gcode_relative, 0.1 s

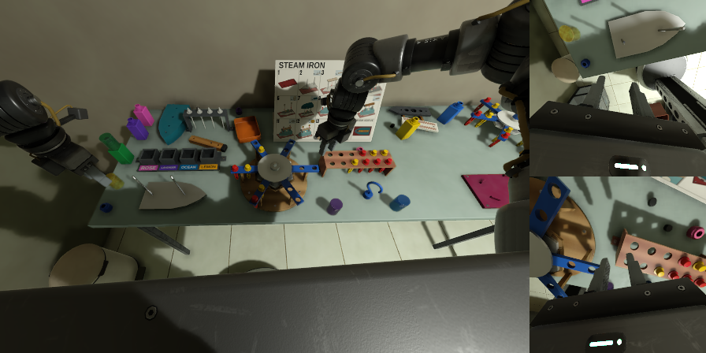R 537 -246 940, 0 0 -100, 46 -89 0, 30. L 409 400 1033, 0 0 -100, -48 -87 0, 44. Base. Camera 120 -4 1447, 54 -4 -84, -7 -100 0

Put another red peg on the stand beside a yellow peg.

T1 G91 G1 X-4.5 Y-26.3 Z-2.4
